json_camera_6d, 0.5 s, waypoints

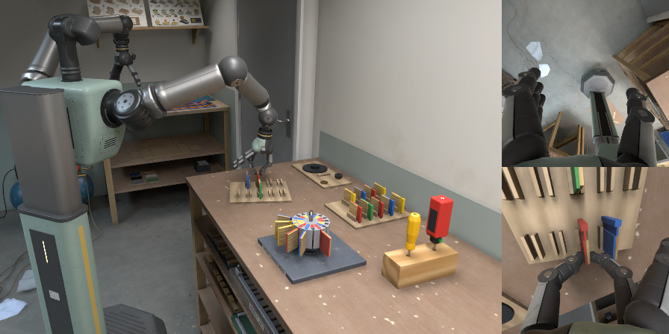R 33 17 1695, -15 93 33, -99 -13 -9, 3, tips 0 -9 146, 23 104 128, 0 12 147, -23 104 128. L -609 -412 1984, 1 94 35, 92 13 -38, 126, tips 0 76 145, 23 -74 147, 0 -74 147, -23 -74 147. Base. Camera 678, -1 -94 -35
{"right": {"position": [0.033, 0.017, 1.695], "rotation": [0.040, 0.342, -0.939, -0.988, -0.128, -0.089], "gripper": 0.003, "thumb": [0.000, -0.009, 0.146], "index": [0.023, 0.104, 0.128], "middle": [0.000, 0.012, 0.147], "ring": [-0.023, 0.104, 0.128]}, "left": {"position": [-0.609, -0.412, 1.984], "rotation": [0.399, -0.322, 0.859, 0.917, 0.134, -0.376], "gripper": 0.126, "thumb": [0.000, 0.076, 0.145], "index": [0.023, -0.074, 0.147], "middle": [0.000, -0.074, 0.147], "ring": [-0.023, -0.074, 0.147]}, "base": [0.000, 0.000, 0.000]}

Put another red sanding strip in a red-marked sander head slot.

{"right": {"position": [0.033, -0.028, 1.677], "rotation": [0.040, 0.342, -0.939, -0.988, -0.129, -0.089], "gripper": 0.000, "thumb": [0.000, 0.002, 0.141], "index": [0.023, 0.103, 0.128], "middle": [0.000, -0.004, 0.140], "ring": [-0.023, 0.103, 0.128]}, "left": {"position": [-0.610, -0.412, 1.984], "rotation": [0.399, -0.321, 0.859, 0.917, 0.133, -0.376], "gripper": 0.126, "thumb": [0.000, 0.076, 0.145], "index": [0.023, -0.074, 0.147], "middle": [0.000, -0.074, 0.147], "ring": [-0.023, -0.074, 0.147]}, "base": [0.000, 0.000, 0.000]}
